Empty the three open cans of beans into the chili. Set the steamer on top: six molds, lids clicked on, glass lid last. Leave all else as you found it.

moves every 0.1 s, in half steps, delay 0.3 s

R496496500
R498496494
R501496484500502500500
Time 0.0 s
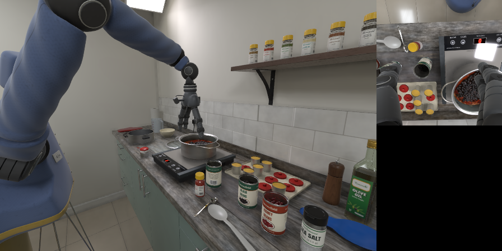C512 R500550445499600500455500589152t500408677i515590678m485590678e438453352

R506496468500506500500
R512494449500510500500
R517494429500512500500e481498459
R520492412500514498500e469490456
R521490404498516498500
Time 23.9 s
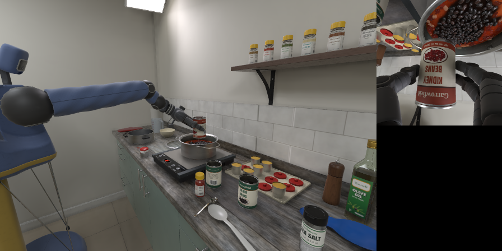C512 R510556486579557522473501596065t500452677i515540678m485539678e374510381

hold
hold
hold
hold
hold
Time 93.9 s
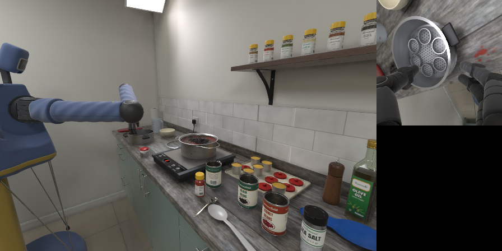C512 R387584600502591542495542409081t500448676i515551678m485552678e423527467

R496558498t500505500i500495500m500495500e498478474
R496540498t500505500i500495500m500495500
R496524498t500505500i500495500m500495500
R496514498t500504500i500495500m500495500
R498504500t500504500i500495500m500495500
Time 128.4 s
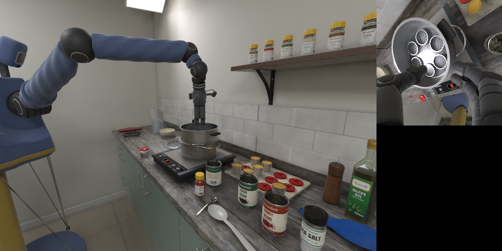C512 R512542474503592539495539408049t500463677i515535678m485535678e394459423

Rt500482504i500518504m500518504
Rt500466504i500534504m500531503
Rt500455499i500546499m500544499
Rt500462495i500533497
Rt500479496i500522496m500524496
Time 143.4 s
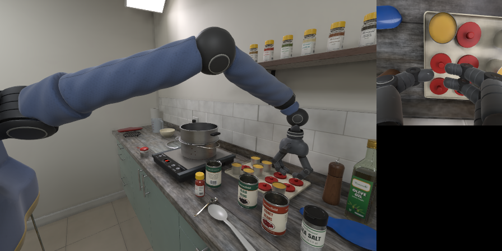C512 R609599422500600500447499585018t500479659i515519660m485519660e511476373

hold
hold
hold
hold
hold
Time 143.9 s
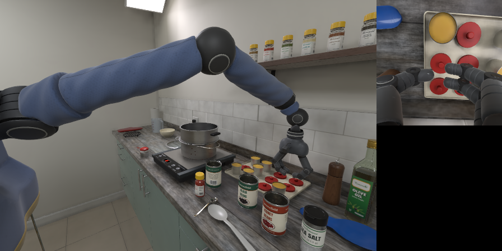C512 R609599422500600500447499585018t500479659i515519660m485519660e511476373

hold
R496506502
R498516502
R500530504
R500538506
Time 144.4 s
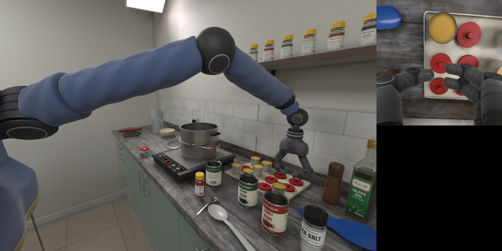C512 R609599422500600500447499585018t500479659i515519660m485519660e511476373

R498544506
R498540502498500498500
R498532500
R496520502
R496510500
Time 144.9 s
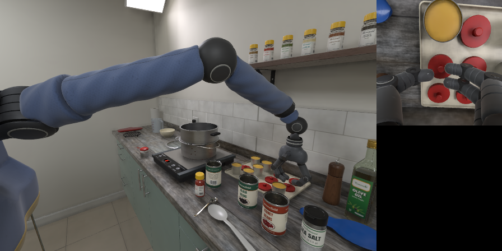C512 R609609423500600500447500585018t500479659i515519660m485519660e512482374

R496504500
hold
hold
hold
hold
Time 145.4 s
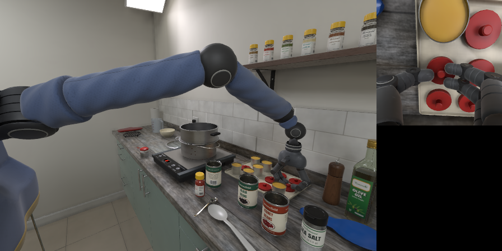C512 R610614423500600500447501585018t500479659i515519660m485519660e513485375

hold
Rt500503500i500497500m500497500
Rt500505500i500495500m500495500
hold
Rt500504500i500495500m500495500
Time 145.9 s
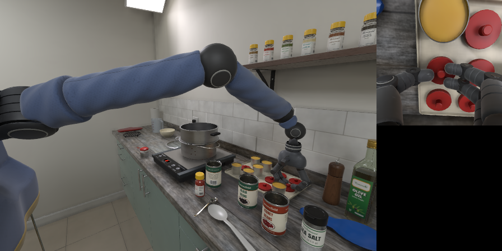C512 R610614423500600499447501585018t500479659i515519660m485519660e513485376

Rt500503500i500495500m500495500
Rt500503500i500499500
Rt500498500i500501500m500495500
Rm500495500
Rt500501500i500498500m500501500
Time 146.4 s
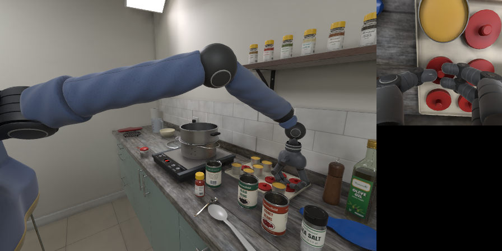C512 R610614423500600500447501585005t500485659i515513660m485512660e513485376

Rt500504499i500497499m500500499
Rt500505498i500496499m500500499
hold
Rm500498499
hold
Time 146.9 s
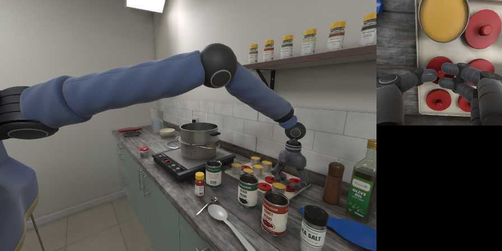C512 R610614423500600500447500585004t500485658i515513660m485510660e513485376

hold
R496494500i500496499
R496488500t500504499
R496472498i500496498
R496454498t500504498
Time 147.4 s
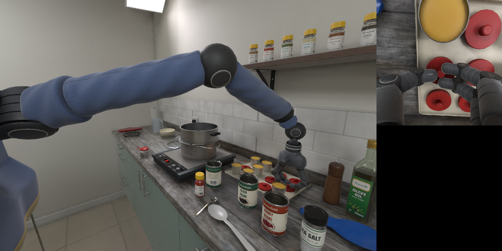C512 R610614423500600500447500585003t500486658i515513660m485509659e513485376

R492436495m500498499
R483424491
R466426478e490468471
R450438467e486466449
R439458458e484466439
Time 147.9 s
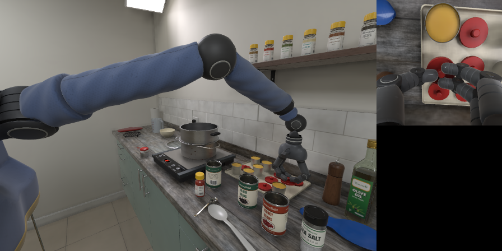C512 R609603422501600499447501585002t500486658i515513660m485509659e512479374

R437474456
R447488466
R464494478
R481496491
R492496497500500502500
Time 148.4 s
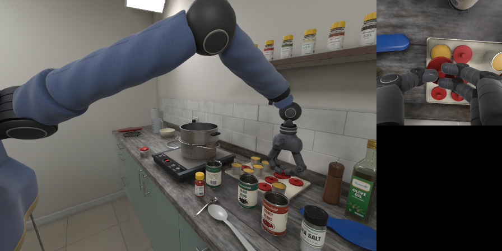C512 R596591413501600500447501585001t500486658i515513660m485508659e506466356

hold
hold
hold
hold
hold
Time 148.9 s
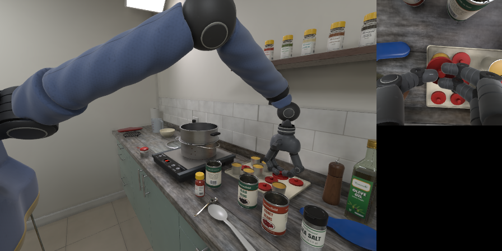C512 R592591411500600500447500585001t500486658i515513660m485508659e504464351

hold
hold
hold
hold
hold
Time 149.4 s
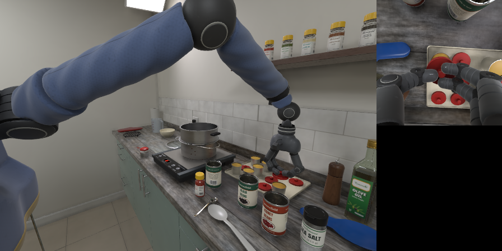C512 R592591411500600500447500585001t500486658i515513660m485508659e504464351

hold
hold
hold
hold
hold
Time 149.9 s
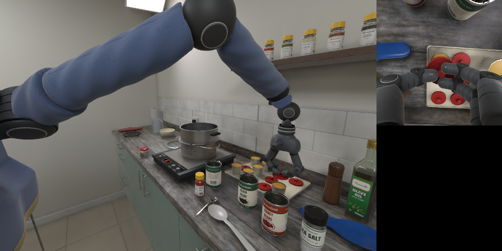C512 R592591411500600500447500585001t500486658i515513660m485508659e504464351

R496508502
R494522500
R494536500
R494542500
R494540502
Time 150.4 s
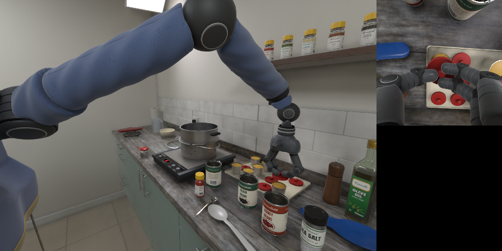C512 R592593411500600500447500585001t500486658i515513660m485508659e505465351

R496532500
R496526500
R496528500
R496532502
R496528502
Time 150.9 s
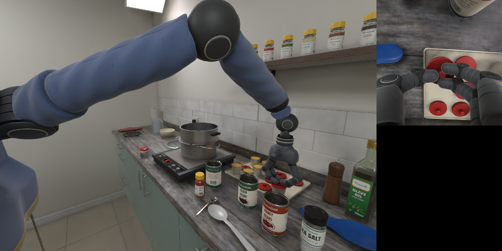C512 R592602411500600500447500585001t500488656i515513659m485509659e507470351

hold
hold
R496522502
R496514502
R496504502
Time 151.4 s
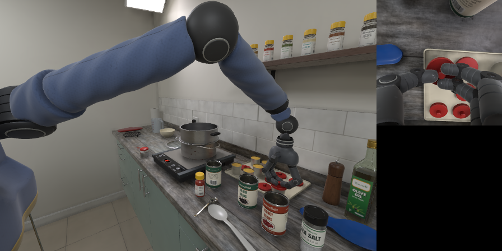C512 R592604410500600500447500585001t500487655i515512657m485508657e507472352

R496490502
R496468502
R496446502
R494432500
R492434499
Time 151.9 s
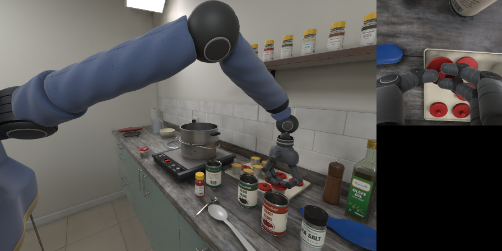C512 R592603410500600500447500585001t500487657i515512659m485508659e507471351

R496448500
R498464502
R500482502
hold
R496496500
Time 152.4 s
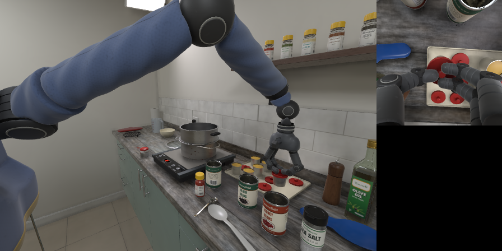C512 R592588411500600500447500585001t500487657i515513660m485508659e504463350

hold
hold
hold
hold
hold
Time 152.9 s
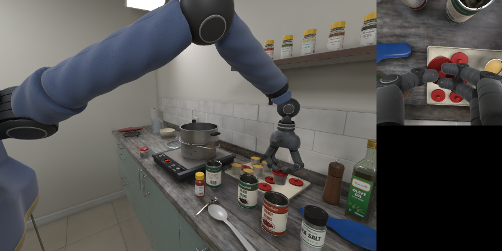C512 R592587411500600500447500585001t500487657i515513660m485508659e503461351

hold
hold
hold
hold
hold
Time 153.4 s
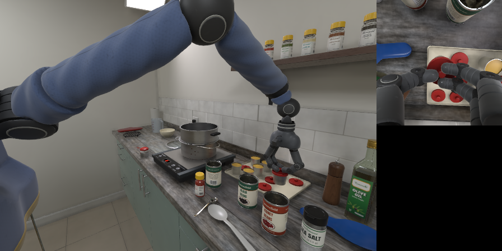C512 R592587411500600500447500585001t500487657i515513660m485508659e503462351

hold
hold
R486496503500496500500
R470496506500492500500
R449494512500486500500
